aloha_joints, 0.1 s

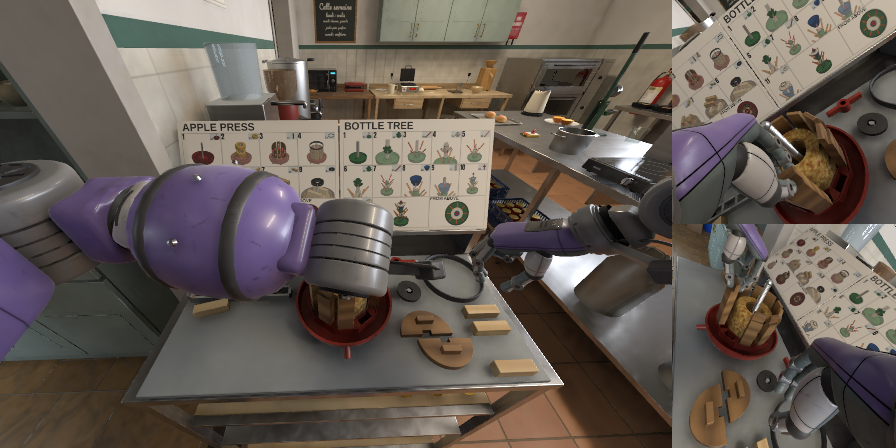R joints 91 109 -75 130 104 -50 -17, 325 -344 198, 0 0 -100, 82 58 0, 22, tips 15 28 124, 24 65 125, 6 65 125, -10 40 66. L joints 109 10 -91 123 56 -98 103, 369 -85 188, -1 1 -100, -99 12 1, 5, tips 15 -37 124, 24 -57 125, 6 -56 125, -10 -42 56. Torso joints 492. Base. Head -12 38. Camera 137 -18 517, 77 -16 -61, -21 -98 0
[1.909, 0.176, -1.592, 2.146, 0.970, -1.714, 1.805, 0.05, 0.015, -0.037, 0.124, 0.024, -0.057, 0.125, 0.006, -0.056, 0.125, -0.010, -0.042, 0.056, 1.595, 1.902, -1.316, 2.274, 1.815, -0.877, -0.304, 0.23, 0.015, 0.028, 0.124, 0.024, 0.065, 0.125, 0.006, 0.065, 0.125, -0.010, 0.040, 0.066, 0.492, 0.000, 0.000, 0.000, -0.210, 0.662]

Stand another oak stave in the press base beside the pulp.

[1.911, 0.171, -1.596, 2.124, 0.962, -1.698, 1.794, 0.00, 0.017, -0.055, 0.117, 0.022, -0.048, 0.122, 0.006, -0.047, 0.120, -0.010, -0.042, 0.057, 1.598, 1.904, -1.314, 2.275, 1.817, -0.878, -0.305, 0.23, 0.015, 0.028, 0.124, 0.024, 0.065, 0.125, 0.006, 0.064, 0.125, -0.010, 0.040, 0.065, 0.491, 0.000, 0.000, 0.000, -0.208, 0.663]
